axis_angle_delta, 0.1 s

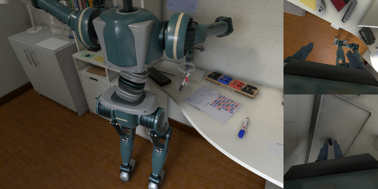R 512 -187 53, 0 0 -100, -93 -37 0, 19. L 313 338 355, 0 0 -100, 0 -100 0, 110. Base. Camera -684 -364 756, 71 33 -63, 38 -92 -5

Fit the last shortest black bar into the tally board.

right position: 0.2 0.5 -0.3; rotation: 0.30 -0.16 -0.94 0.3
left position: 0.0 0.0 0.0
base: 0.0 0.0 0.0
